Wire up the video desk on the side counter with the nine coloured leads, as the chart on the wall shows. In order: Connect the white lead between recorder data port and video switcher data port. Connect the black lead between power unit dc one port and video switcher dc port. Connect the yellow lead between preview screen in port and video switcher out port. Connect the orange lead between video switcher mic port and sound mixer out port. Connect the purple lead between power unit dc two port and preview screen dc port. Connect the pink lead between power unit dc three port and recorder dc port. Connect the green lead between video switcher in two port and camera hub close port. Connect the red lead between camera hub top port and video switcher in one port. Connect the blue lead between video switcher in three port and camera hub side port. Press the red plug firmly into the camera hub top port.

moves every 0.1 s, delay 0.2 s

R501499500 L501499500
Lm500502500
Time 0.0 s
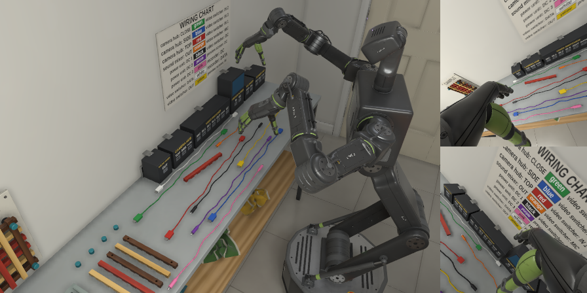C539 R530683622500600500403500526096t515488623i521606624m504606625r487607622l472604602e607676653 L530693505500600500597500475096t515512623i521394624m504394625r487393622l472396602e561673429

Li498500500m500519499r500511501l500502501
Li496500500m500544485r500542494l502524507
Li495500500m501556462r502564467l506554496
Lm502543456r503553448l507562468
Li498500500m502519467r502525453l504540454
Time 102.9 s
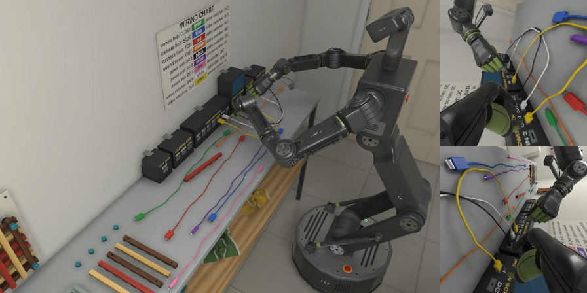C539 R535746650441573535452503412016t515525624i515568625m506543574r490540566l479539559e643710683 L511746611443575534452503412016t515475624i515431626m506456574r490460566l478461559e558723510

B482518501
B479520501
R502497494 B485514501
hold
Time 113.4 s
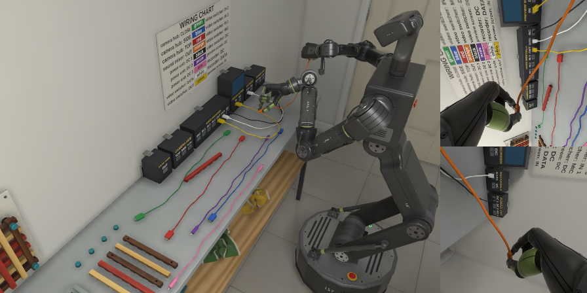C539 R613711690531555577407500537000t516537624i516558625m507545563r490543556l478542551e679702686 L539711568440556442570500428000t516464624i517443626m506455562r490457556l478459551e588747545

hold
Rt500510497 Lt501488496
B500503500
B500509500
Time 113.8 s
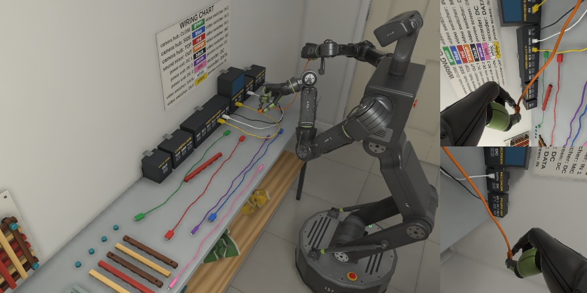C539 R613711690531555577407500538000t518536624i516558625m507545563r490544555l478542551e679702686 L539711568441556442570500428001t515464625i516443626m506455562r490457556l478459551e588747545

L500500497500501500500 B500517500
B500525501
B499534501
B499541500
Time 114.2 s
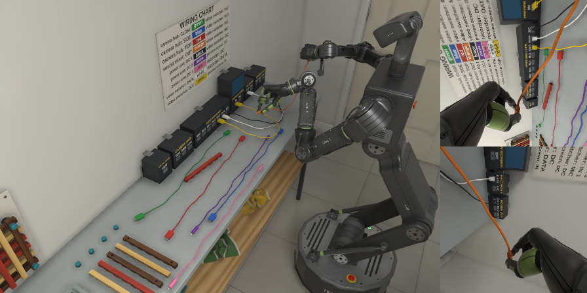C539 R609711685531556577407500537000t517536624i516558625m507545563r490544555l478542551e675702680 L536711562440555442569500428000t515464624i516442626m506455562r490457556l478459551e585747539

L500499498 B500547500
B500552501
B499558501
B499562501
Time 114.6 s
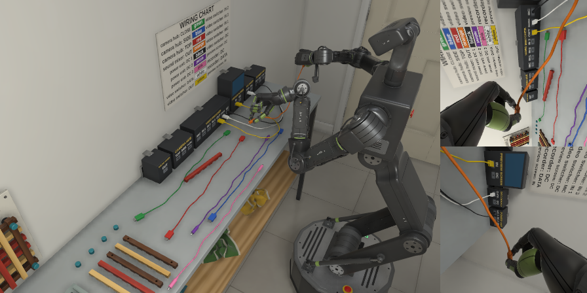C539 R600710669531555577407500537000t517536624i516558625m507545563r490544555l478542551e668702668 L527711547440556442569500428000t515464624i516442626m506455562r490457556l478459551e578747526

Rt499511497 B500565501
B500567501
R500499499 B499568501
B499570501
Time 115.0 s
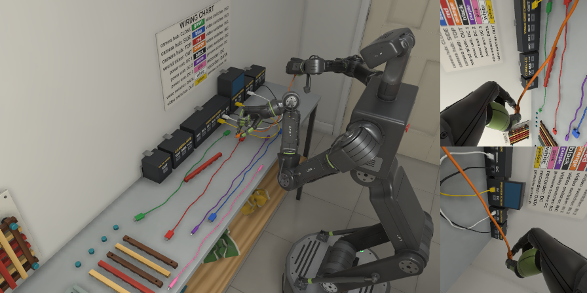C539 R586710645531555577407500537000t517536624i516558625m507545563r490544555l478542551e654702644 L513711522440556442570500428000t515464624i516442626m506455562r490457556l478459551e564747503

Lt502488496 B500569500
B500567500
B499565501
B499561501
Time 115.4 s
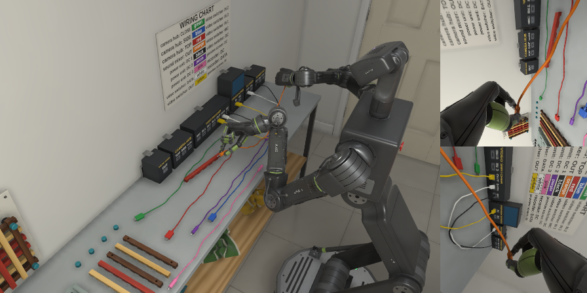C539 R568710616531555577407500537000t516536624i516558625m507545563r490544555l478542551e635702612 L496711493440556442570500428000t515464624i516442626m506455562r490457556l478459551e545747470

B500557501
B500551501
B499545501
B499539500
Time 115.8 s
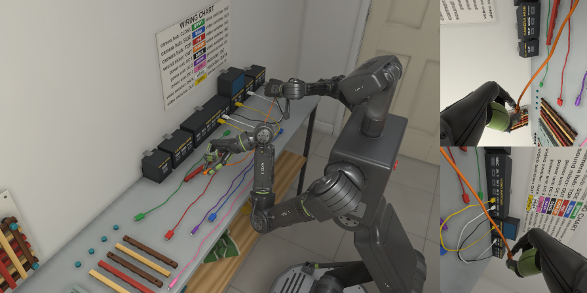C539 R556710595531555578407500537000t516536624i516558625m507545563r490544555l478542551e625702595 L484711472441556442570500428000t515464624i516442626m506455562r490457556l478459551e535747453

B500532500
B500523500
B500515500
B500507500
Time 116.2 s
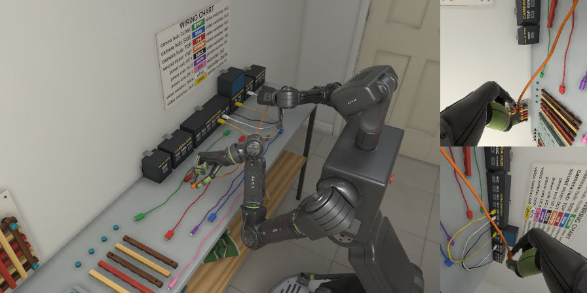C539 R547710580531555578407500537000t516536624i516558625m507545563r490544555l478542551e615702577 L476711457441556442570500428000t515464624i516442626m506455562r490457556l478459551e525747436

hold
hold
hold
Rt499511496
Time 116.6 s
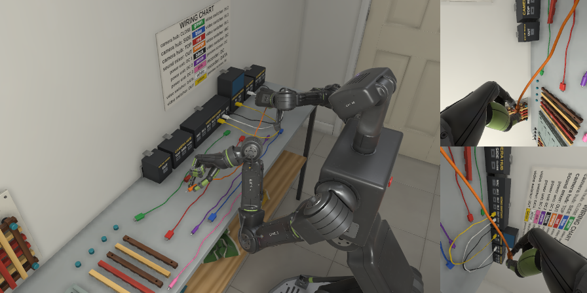C539 R547711579531555577407500537000t516536624i516558625m507545563r490544555l478542551e614702576 L475711456441556442570500428000t515464624i516442626m506455562r490457556l478459551e524747434

hold
hold
hold
hold
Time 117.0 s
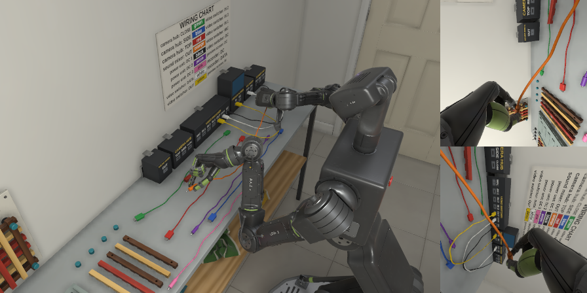C539 R547711579530555578407500536000t515537624i516558625m507545563r490544555l478542551e614702576 L475711456441556442570500429000t515464624i516442626m506455562r490457556l478459551e524747434

hold
hold
hold
R498498497500498500500 L500499501500502500500
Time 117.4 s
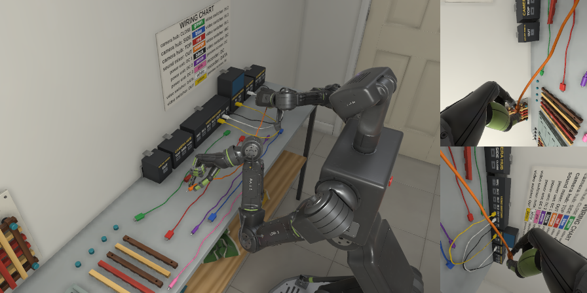C539 R547711580530555577407500537000t515537624i516558625m507545563r490544555l478542551e614702576 L475711456441556442570500429000t515464624i516442626m506455562r490457556l478459551e524747434

R495498497500495500500 L499499504500504500500e496499497
R492499496500491500500 L499499509500508500500e496499496
R488499495500488500500 L498499513501512500500e499501498
R485499495500485501500 L498499517501515500500e498501496
R484499495500482501500 L497499520500516500500e498500496
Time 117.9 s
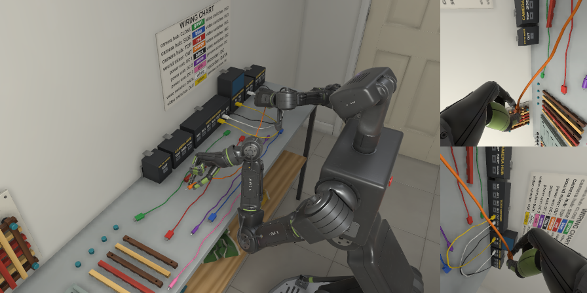C539 R544711579525555580404500529000t515536624i516558625m507545563r490544555l478542551e615702576 L474711459437555446565500424000t515464624i516442626m506455562r490457556l478459551e523747433

R483498495500482500500t502512496i502489497 L497499520500517500500t503487495i502513495e499501497
R482499495499482500500t502515494i502486495 L496500521501518500500t503484494i502516494e500501497
R481499495499481500500t502517494i503484494 L496499521501517500500t503482493i503518492e494499494
R480499495499481500500t502519492i503481492 L496499522500517500500t502479492i503520491e487495490
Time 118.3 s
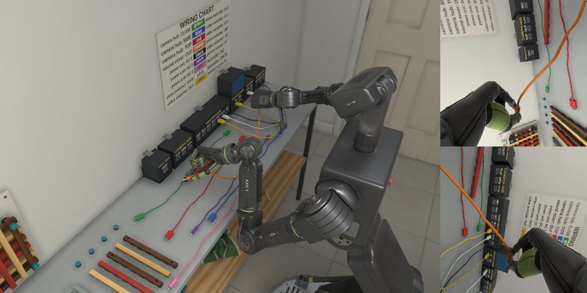C539 R536710577504555583400500505000t515537624i516559625m507545563r490544555l478542551e619701576 L473711469426555462545499411000t516464624i516442626m506455562r490457556l478459551e523747432

R479499494498482500500t502521492i504478491 L495500524500518498500t503477491i504523490e482491487
R477499495497482499500t503523490i505476489 L494500526501518497500t503474489i504525488e479487486
R475500495496482499500 L493500528501517496500i505524489e477484487
R474500494496482499500i504477490 L493501530500517496500t503475489e477482489
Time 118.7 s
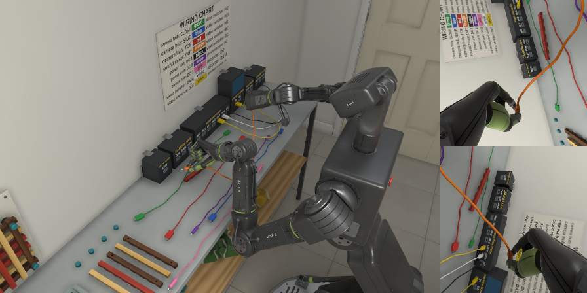C539 R526711576482557580403501477000t515537624i516558625m507545563r490544555l478542551e623700576 L471711480419556483520499402000t516464624i516443625m506455562r490457556l478459551e518744428

R474500495496482498500 L493500530500517496500e478480490
R474500495496482498500 L493500529500517495500e478478491
R473500495496482498500 L493500529500517495500e481479495
R474500495496482498500 L493501529500517496500e489484503
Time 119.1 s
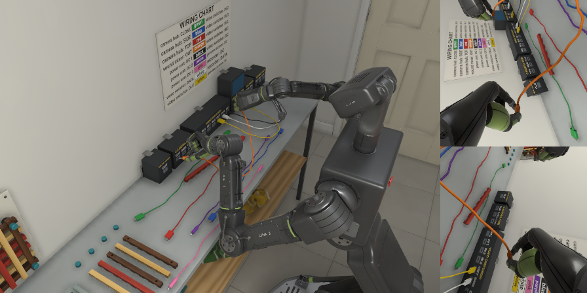C539 R512712573461563567414502448000t515538624i518558625m507545563r490544555l478542551e619699576 L467712497422562505491498400000t516463624i516443625m506455562r490457556l478459551e505734423

R474503496497483499500 L492504529501517497500
R476508497498484500500 L492508527501516498500e495490503
R479518499500485502500 L491518522502514501500e495495494
R483528501502487504500t506522491i502476489 L489529515503512504500
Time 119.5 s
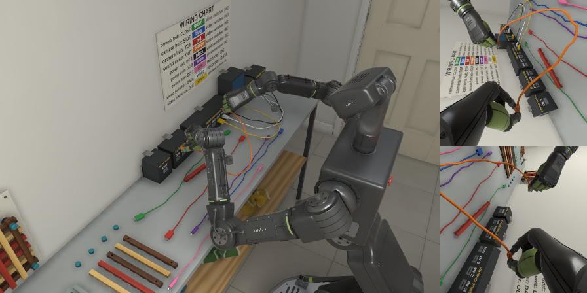C539 R500714571447568551431501428000t513538623i518558625m507545563r490544555l478542551e611700576 L464714511429567524467498406000t516463624i516443625m506455562r490457556l478459551e501728424

R486539504504490506500t506515495i501483493 L489541510504510506500t502476490i505525489
R488544506505492508500t506508497i500489496 L488546507505508507500
R489545507504494507500 L488546505504506507500
R489542506503496505500i500490496 L489543505503504505500t501478491i504523490
